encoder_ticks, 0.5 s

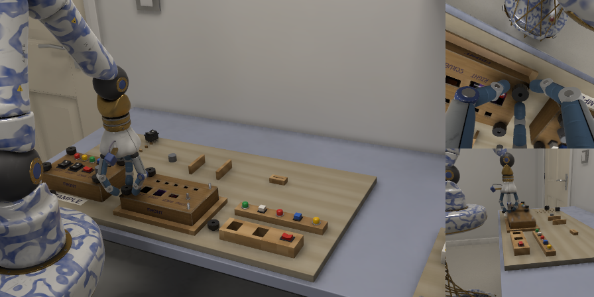R joints -18 12 -21 138 9 31 -95, 356 -4 85, 0 0 -100, 8 100 0, 35, tips 0 -25 147, 22 13 147, -22 13 147. Torso joints 534. Base. Camera -592 -832 766, 77 46 -44, 48 -87 -7
1838,2185,1813,3623,2145,2397,972,35,0,-25,147,22,13,147,-22,13,147,534,0,0,2048

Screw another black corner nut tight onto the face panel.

1842,2185,1818,3623,2145,2396,951,24,0,-20,147,18,11,147,-17,10,147,534,0,0,2048
